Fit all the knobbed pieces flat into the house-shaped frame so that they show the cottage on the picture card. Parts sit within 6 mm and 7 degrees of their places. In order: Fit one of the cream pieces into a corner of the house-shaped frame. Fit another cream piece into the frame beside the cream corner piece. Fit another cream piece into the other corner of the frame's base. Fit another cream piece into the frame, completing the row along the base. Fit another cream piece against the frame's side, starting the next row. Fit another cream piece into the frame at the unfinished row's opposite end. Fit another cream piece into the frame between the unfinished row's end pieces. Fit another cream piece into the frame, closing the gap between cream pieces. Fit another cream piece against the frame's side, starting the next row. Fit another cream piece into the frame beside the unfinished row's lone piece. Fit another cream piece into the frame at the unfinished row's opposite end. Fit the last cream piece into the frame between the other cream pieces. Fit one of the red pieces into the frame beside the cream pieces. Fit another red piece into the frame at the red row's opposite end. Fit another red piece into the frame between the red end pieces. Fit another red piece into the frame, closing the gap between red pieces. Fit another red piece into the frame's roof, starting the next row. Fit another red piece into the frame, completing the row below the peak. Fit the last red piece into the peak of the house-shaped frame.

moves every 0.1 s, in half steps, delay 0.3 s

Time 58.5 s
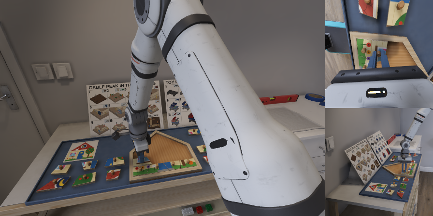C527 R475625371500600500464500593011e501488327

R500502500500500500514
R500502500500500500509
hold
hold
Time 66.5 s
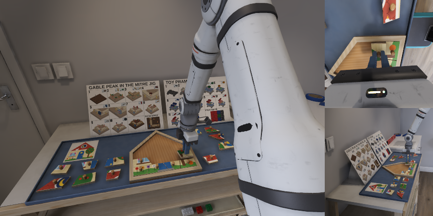C527 R525623380500600500525500403011e530485333

R500508500
hold
R500502500
hold
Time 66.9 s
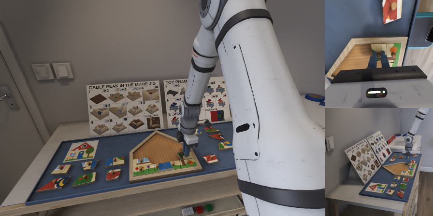C527 R526625380500600500525500403011e530486335

hold
R500502500500500500515
R500502500500500500509
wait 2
R499490498502500499509
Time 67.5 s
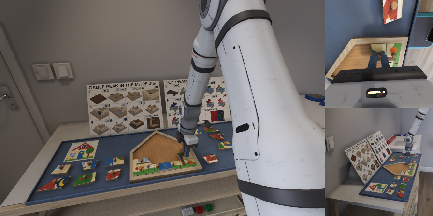C527 R526625380500600500525500403013e530486335

R500478500
R484468498
R455464496
R421472495
